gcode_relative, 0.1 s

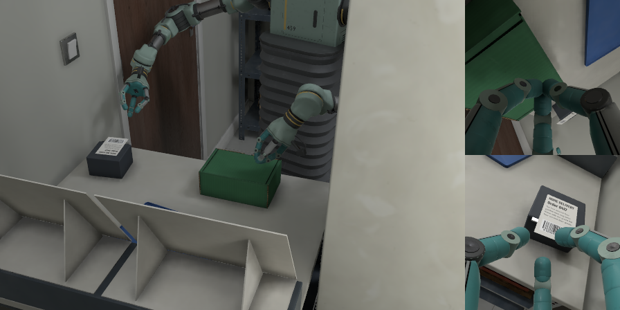R 602 -409 151, 80 44 -41, 40 -90 -17, 29, tips 0 -23 147, 19 11 146, -19 11 146. L 635 153 162, 35 -47 -81, 92 31 22, 0, tips 0 8 147, 6 -4 147, -7 -4 147. Base. Camera 1821 866 1051, -70 -48 -54, -56 83 -1

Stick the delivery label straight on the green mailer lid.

T1 G91 G1 X9.4 Y-3.4 Z-13.2 A2.8 B1.3 C-2.3 S29.2
T2 G91 G1 X0.0 Y0.0 Z0.0 A0.0 B0.0 C0.0 S0.3
